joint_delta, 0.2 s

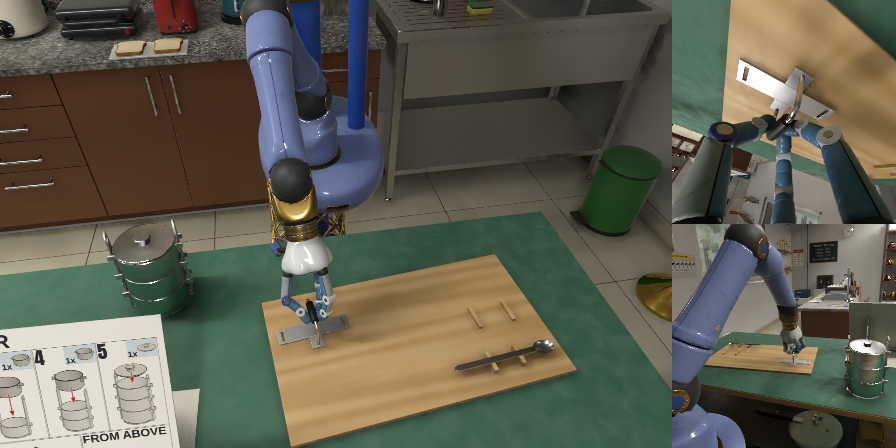R joints 33 32 27 102 -9 23 -99, 632 -81 65, 47 8 -88, -8 100 4, 7, tips 0 -20 146, 6 3 144, -7 4 144. Torso joints 496. Base. Camera 1197 -156 800, -73 14 -67, 19 98 0

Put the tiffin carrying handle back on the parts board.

R500499500502500497500493t500511495i496493497m501495498 B500500500
